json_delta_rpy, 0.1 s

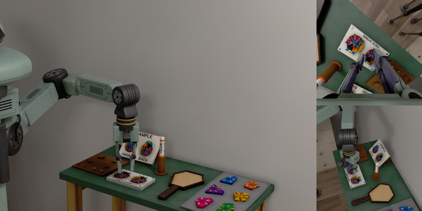R 520 -270 55, 0 -1 -100, -65 76 -1, 27. Camera -756 -1289 757, 78 55 -29, 58 -81 3

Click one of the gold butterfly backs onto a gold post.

{"arm": {"position": {"x": -1.5, "y": 14.9, "z": 0.0}, "rotation": {"roll": 0.0, "pitch": -0.3, "yaw": -5.4}, "grip": 0.20}}
